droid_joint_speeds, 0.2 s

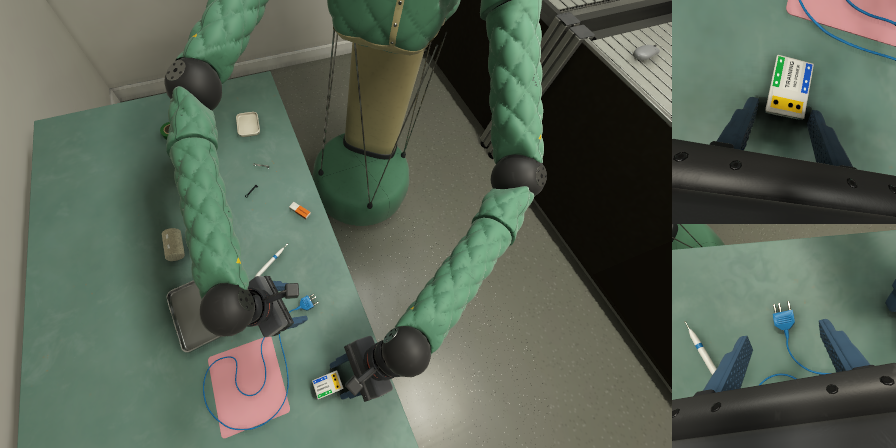R joints 71 12 -73 52 -84 93 -101, 930 31 86, -37 33 -87, 66 75 0, 75. L joints 52 25 -46 63 -114 63 -31, 1040 185 17, 36 -45 -82, -77 -63 0, 56. Torso joints 727. Camera 1072 156 830, -44 -11 -89, -31 95 3

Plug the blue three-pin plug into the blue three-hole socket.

[0.00, 0.00, 0.00, 0.00, 0.00, 0.00, 0.00, 0.32, 0.00, 0.00, 0.00, -0.01, 0.01, 0.01, -0.01, 0.85, 0.000]
